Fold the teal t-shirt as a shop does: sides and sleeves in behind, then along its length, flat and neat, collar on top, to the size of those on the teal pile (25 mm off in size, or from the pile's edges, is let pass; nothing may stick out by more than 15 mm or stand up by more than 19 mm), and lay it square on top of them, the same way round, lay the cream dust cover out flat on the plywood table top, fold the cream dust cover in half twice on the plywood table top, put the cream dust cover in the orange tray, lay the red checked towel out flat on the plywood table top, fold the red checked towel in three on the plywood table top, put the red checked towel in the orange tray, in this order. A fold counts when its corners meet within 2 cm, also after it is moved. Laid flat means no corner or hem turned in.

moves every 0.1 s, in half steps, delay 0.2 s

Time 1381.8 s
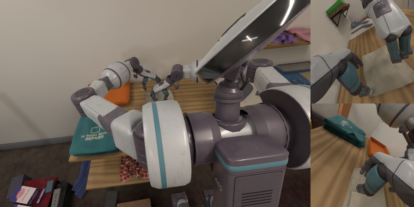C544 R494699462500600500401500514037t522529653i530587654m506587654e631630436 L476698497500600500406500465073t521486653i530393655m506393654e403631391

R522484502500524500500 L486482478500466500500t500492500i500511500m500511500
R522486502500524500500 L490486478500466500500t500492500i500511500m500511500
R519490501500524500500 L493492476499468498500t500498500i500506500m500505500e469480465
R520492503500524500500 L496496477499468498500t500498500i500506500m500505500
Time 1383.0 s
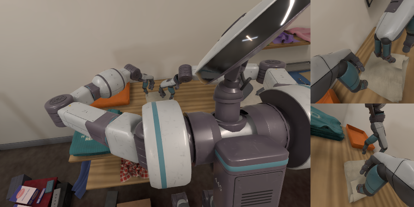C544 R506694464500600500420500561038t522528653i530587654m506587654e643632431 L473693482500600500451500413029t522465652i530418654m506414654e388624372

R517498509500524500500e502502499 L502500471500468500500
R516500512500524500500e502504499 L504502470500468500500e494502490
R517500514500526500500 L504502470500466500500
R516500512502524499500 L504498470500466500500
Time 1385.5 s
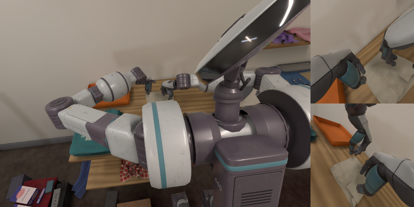C544 R505696466493599512450486585038t522528653i530587654m506587654e639642430 L472695482500600500483500401008t522455652i530428654m506425654e389626373

R476518490506500503500e483516498 L501516531502510499500t499510503i500493502
R477522492505500504500 L504520532502510499500
R477524492504500503500 L504524532501508502500
R481530490504500503500 L505528529501508502500
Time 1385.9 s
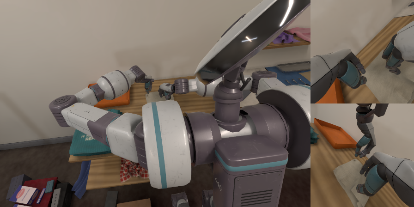C544 R500699465490598516450481585038t522528653i530587654m506587654e636646429 L472698488500600500475500403013t521459653i530425655m506425655e392627376

R483528494505500502500 L507530526502508499500
R489530497504500503500 L505530518502508499500
R494528497504500503500e497516495 L503530510500506500500
R498526497 L502530503500504500500
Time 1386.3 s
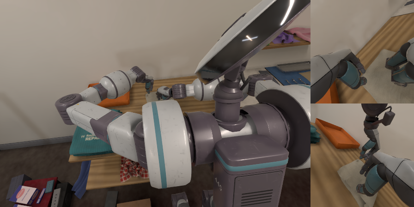C544 R496705463489597519451478584038t522528653i530587654m506587654e633652428 L473703494500600500470500405014t521459653i530425654m506425655e395630380

R499524498 L500532500e504508503
R500522500 L499528498
R500518500 L497522499
R500512500 L500516500
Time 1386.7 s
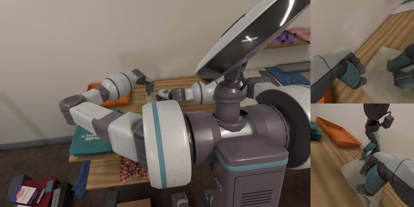C544 R496710463488597520451476584038t522528653i530587654m506587654e633654427 L474710495500600500467500406014t521459653i530425654m506425655e396632381

L501508502
hold
hold
hold
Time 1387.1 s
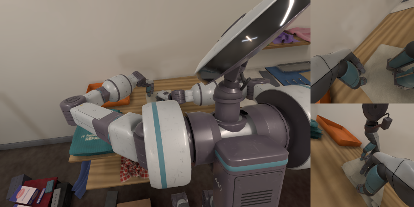C544 R496712463488597520451476584038t522528653i530587654m506587654e632655426 L474712495500600500467500406014t521459653i530425654m506425655e397633381

R500502500
R501504502
R499506503
hold
R498504501 Lm499500500
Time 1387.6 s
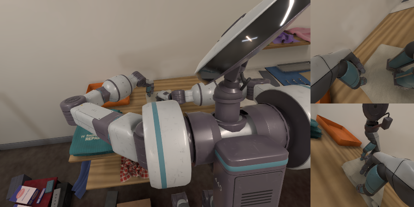C544 R496713463488597520451476584038t522528653i530587654m506587654e632655426 L474712495500600500467500406014t521459653i530425654m506425655e397633381

R500504500
R500506500
R500506500
hold
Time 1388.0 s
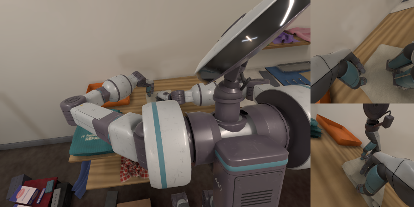C544 R496713463488597520451476584038t522529653i530587654m506587654e632656426 L474712495500600500467500406014t521459653i530425654m505425654e397633381

R498506501 Lm501500500
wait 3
L500504500
L499508498
Rt500500501 L497510499
L497508499
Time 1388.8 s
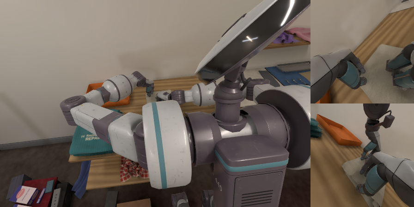C544 R495713463488597520451477584038t521529653i530587654m506587654e632656426 L474713495500600500467500406014t521459653i530425654m506425654e397633381

hold
R501506502
Rt501499500
R501504502
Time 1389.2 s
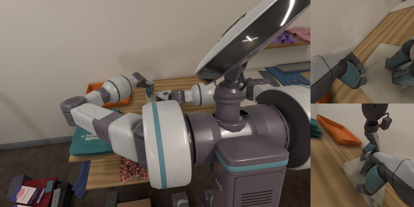C544 R495713463488597520451477584038t521529654i530587654m506587654e632656426 L474714494500600500467500406014t521459653i530425654m506425654e397634381

hold
L500502500
R500506500
L500504500
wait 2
Rt500499500 L501502502
hold
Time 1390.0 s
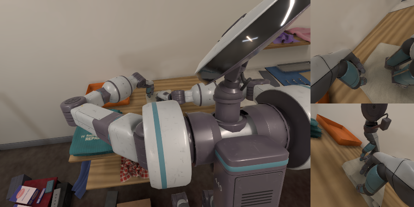C544 R495713463488597520451477584037t521529653i530587654m506587654e632656426 L474714494500600500467500406014t521459653i530425654m506425654e397634381

hold
L498502501
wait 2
L499502503
L498502505
L497502506
L497502506
L497502506
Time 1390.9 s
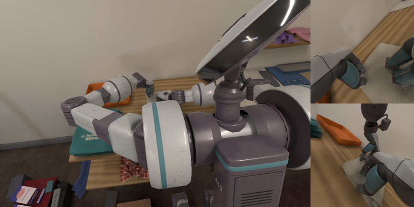C544 R495713463488597520451476584037t521529653i530587654m506587654e632656426 L473715495500600500467500406014t522459653i530425654m506425654e397634381

L497502506
L497502506i500500501
L497502506m499499500
L497502506
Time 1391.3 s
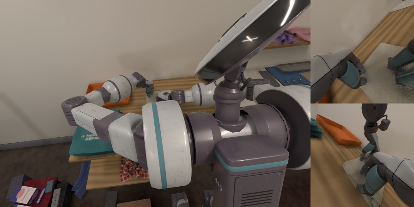C544 R495713463488597520451476584037t521529653i530587654m506587654e632656426 L473715496500600500467500406014t522459653i530425654m506425654e397634381

L497502506i500499500
Rt500498500
Li500498500
hold
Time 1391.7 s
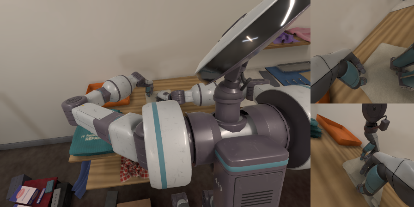C544 R495713463488597520451476584037t521529653i530587654m506587654e632656426 L472715497500600500467500406014t522459653i530426655m505425654e398634382

Lm501499501
L500500500t499501500i500497500m501497501
L500496500t500505500i500493500m501493501
L499492503t500508500i500488500m500489500
L499482503500502500500t500511500i500488500m500486500
L500476500500504500500t500508500i500493500m500493500
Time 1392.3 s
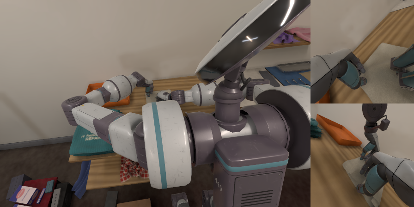C544 R495713463488597520451476584038t521529653i530587654m506587654e632656426 L472714497500600500467500406021t521462653i530421655m506420655e397634382

L500470500500504500500i500498500m500498500
L500470500500506500500i500501500m500502500
L497472499503514498500
R500506500 L495478496505522497500
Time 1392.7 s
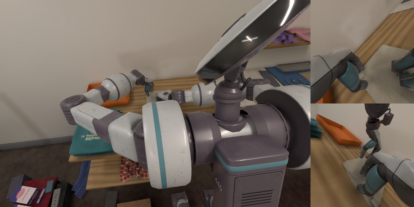C544 R495713463488597520451476584038t521529653i530587654m506587654e632656426 L472709497500600500465500406039t521471653i530412655m506411655e396631381

Rt500499501 L491480491506526494500
L487478489506528494500
L484480484506528494500
L480482481506528494500
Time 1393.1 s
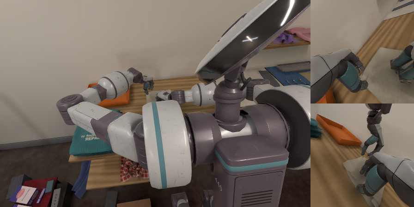C544 R495713463488597520451476584037t521529653i530587654m506587654e632656426 L471704496502600504451504413038t521471653i530413655m506413655e393629378

L478484478505528493500e480490472
L475486473505528493500
L473488469506528494500
L472490467506528494500
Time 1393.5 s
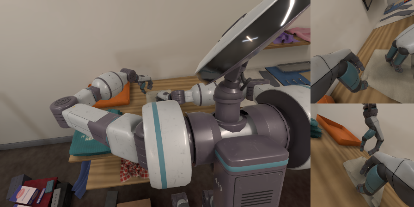C544 R495713463488597520451477584037t521529654i530587654m506587654e632656426 L468700492507599507435510425038t521471653i530413655m506413655e389627372

R500504500 L472494470504526495500
L473496472504522495500
R501506502t501498500 L480498477503518496500
L487498485501512497500
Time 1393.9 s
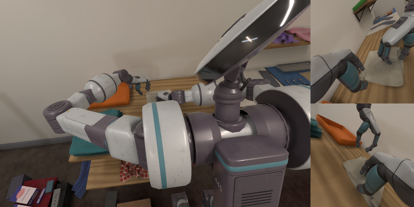C544 R495713463488597520451477584037t521529654i530587654m506587654e632656426 L462698485512599510422516439038t521471653i530413655m506413655e386629365

R500506500 L493502492
Rt500498500 L497502499500502500500
L500502500
hold
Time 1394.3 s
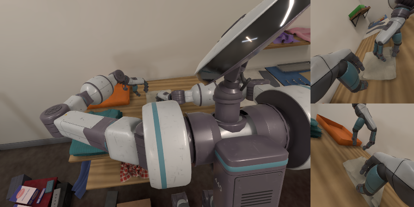C544 R495713463488597520451476584037t522529653i530587654m506587654e632656426 L460698482515598510418518445038t521471653i530413655m506413655e385629364

hold
hold
R500502500t500496500i500502500m500502500 L502500499498496501500t500502500i500498500m500498500
R499498498t500495500 L505500497498490501500
R501492497 L510500494498484501500
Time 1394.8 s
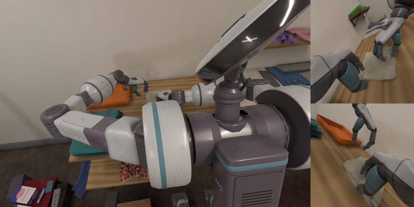C544 R495713463488597520451476584038t521529653i530587654m506588654e632656426 L460698482514598510419517444039t521472653i530413655m506412655e385629363

R502484495500498500500 L514500492497480502500e493478495
R503480496t500501500 L516500488495474503500e493476495
R502478499499500498500t500502500 L518500487496470505500e492476493
R503480501 L520502487497470504500
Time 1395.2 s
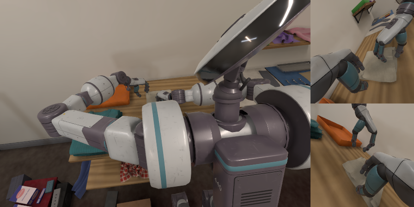C544 R496711463488597520450476583044t521524653i530589654m506589654e633655426 L463698481511599509427515433042t521473653i530411655m506411655e384626362

R500482500497500499500 L521500488497470504500
R503484501496498497500 L521502488495470503500
R504486503495498496500 L523502487495470503500
R508488507494498497500 L521504488497470502500
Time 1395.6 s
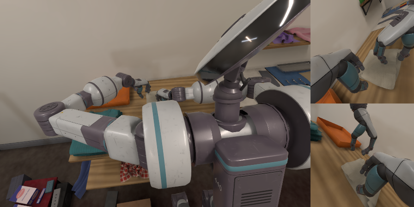C544 R496707462489598518450478584042t521526653i530589654m506589654e633652428 L466698478507599509443511419042t521473653i530411655m506411655e383624362

R512490509493498495500 L521504488497470502500
R520488516493498495500e514468508 L520506491496470500500
R525488520493496495500 L520506491496472500500
R532490524490496494500 L519512489495472503500
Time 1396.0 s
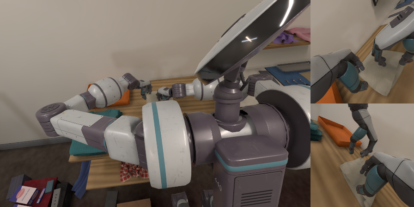C544 R498705464492599514448484584042t521526653i530589654m506589654e634648429 L470699476504600507461508408042t521473653i530411655m506411655e384626362

R534494524490496494500 L521514488495472503500
R534494527493498495500 L521508493497474502500
R531496526494498497500 L517510493497476502500
R524496519494498497500 L512506493498482501500e512508516
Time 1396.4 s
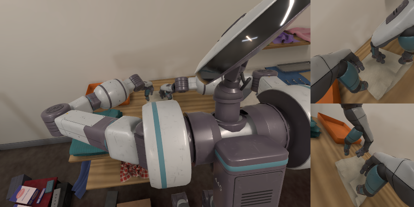C544 R505703469495600508445491583042t521526653i530589654m506589654e639642430 L474701474502600504480504402042t521473653i530411655m506411655e386630365

R519498513 L509506495498488501500
R508500507
R502500503 L502502499
hold
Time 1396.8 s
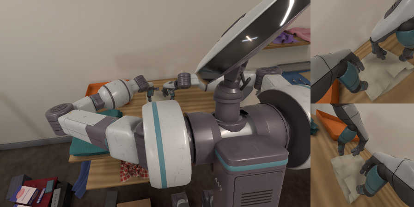C544 R509702472496600505444494583042t521526653i530589654m506589654e642640429 L476702473501600503489503401042t521473653i530411655m506411655e388632367

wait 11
R500504500 L500504500
R501508502499500498500 L500508500
R501514502 L500516500
R502516503497500499500e497498502 L501520502
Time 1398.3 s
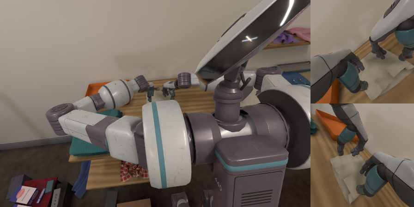C544 R509703472497600505444494583042t521526653i530589654m506589654e641641429 L476702473501600503489503401042t521473653i530411655m506411655e388632367

R502522503497500499500 L501524502498500501500
R501524506 L503524501
R501528506499500498500 L502526499
R501526506496500497500 L502528499
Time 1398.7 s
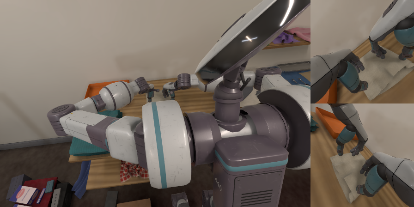C544 R509706472497600503444496583042t521526653i530589654m506589654e641641429 L476706473500600502489502401042t521473653i530411655m506411655e389634368

R500522504 L501524502
R500520504 L501522502
R501514502 L500516500
R501510502499500498500 L500512500498500501500
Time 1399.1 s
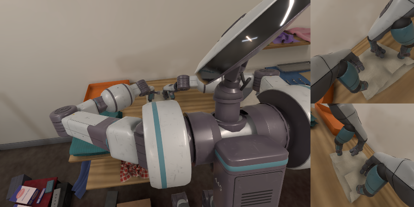C544 R510712473499600502444498583042t521526653i530589654m506589654e639643429 L477712473501600502489502401042t521473653i530411655m506411655e390636368

hold
hold
hold
hold
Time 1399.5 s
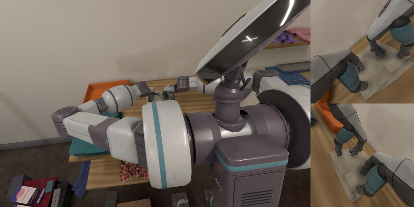C544 R510713474500600501444499583042t521526653i530589654m506589654e639644429 L477714473500600501489501401042t521473653i530411655m506411655e390637368

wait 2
R500504500 L500504500
R500508500 L500506500
R500510500 L500510500
R500508500 L500508500
R500510500 L500510500
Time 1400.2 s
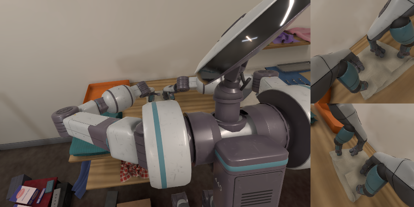C544 R510714474499600501444499583042t521526653i530589654m506589654e639644429 L477714473500600501489501401042t521473653i530411655m506411655e390637368

L500512500
hold
L498510501
Lt501501500
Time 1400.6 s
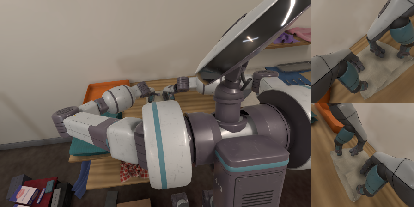C544 R510714474500600501444499583042t521527653i530589654m506589654e639644429 L477715473500600501489501401042t521473653i530411655m506411655e391638368

R501510502t501500501
Lt501501500
L500508500m499500499
hold
Lt502501501
hold
Lm501500501
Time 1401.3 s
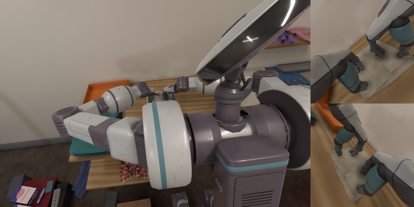C544 R510714474500600501444499583041t521527654i530589654m506589654e638644429 L477715473500600501489501401042t521473653i530411655m505411654e390638368

hold
Rt502500500
R501510502500500500500 L499510503500500500500
R501510502497500499500 L499510503497500499500
hold
Rt501499500
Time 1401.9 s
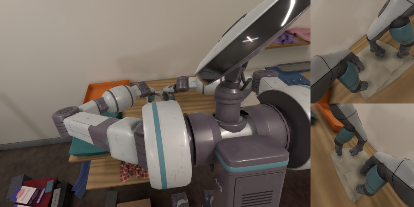C544 R510714474500600500444501583041t521527653i530589654m506589654e638644429 L477715473500600500489500401042t521473653i530411655m506411655e391638369

hold
hold
Lm499499500
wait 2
R501508502499502498500 L500508500498498501500
R501510502496502497500 L500510500497498502500m500499500
R499510503495500496500 L501510502496500500500
hold
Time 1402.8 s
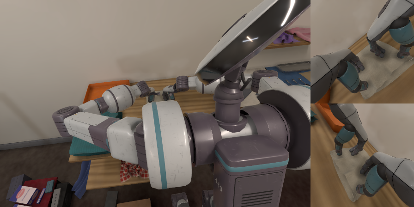C544 R510715474502600498444502583041t522527653i530589654m506589654e637644430 L477715473500600499489499401042t521473653i530411655m505411654e391637370

hold
Ri499502501 Lt501501500
hold
L500510500t501501499m501498501
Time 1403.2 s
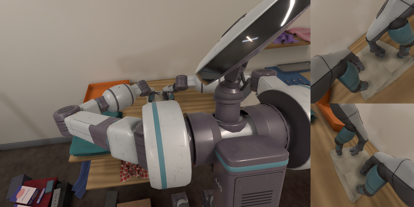C544 R509715474502600497444504583042t522526653i530588654m506589654e637643430 L477715474500600498489498401042t522474653i530411654m505411654e391637370

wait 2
Lt501500500
Rt500500501i500503500 Lt500497500i500502500m500500501
Lt500491499i500506499m500502500
Ri500503501 L500510500500500500500t500485497i500509498m500504499
R503510501501502502500t500499500 Lt500489498
L501510497502500499500t500496500i500503500
